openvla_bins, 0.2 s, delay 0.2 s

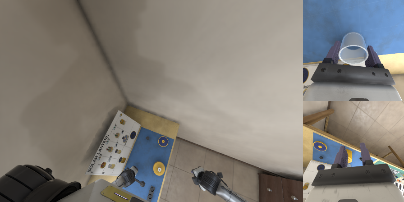R 277 458 676, -1 42 91, 34 85 -39, 36. L -143 539 822, 0 42 91, -65 69 -32, 65. Base. Camera 1014, 0 -42 -91

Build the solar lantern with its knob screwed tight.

128 128 128 128 128 128 97 143 113 103 128 138 150 153 128 128 128
